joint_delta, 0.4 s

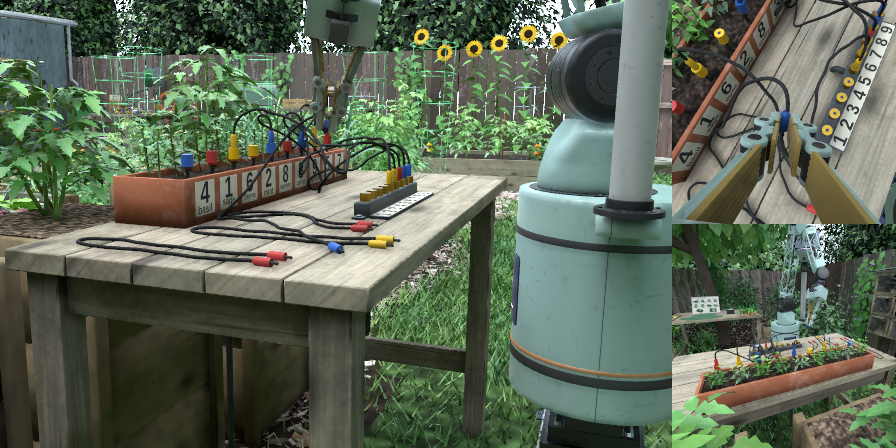R joints -18 9 146 117 -30 -33, 499 -10 191, 29 -38 -88, -93 -33 -16, 11. Torso joints 33. Camera 20 1204 228, 35 -92 -18, -93 -36 1

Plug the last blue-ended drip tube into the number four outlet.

R531557495537384560489
